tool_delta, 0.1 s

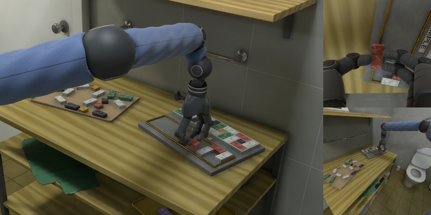R 136 730 1234, -1 100 0, 67 1 74, 20, tips 0 -22 159, 15 20 160, -15 20 160. Base. Camera 793, 2 44 90, 100 -5 0

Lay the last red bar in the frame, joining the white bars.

R455506499499499510485t500503499i500497499m500497499 B500500500
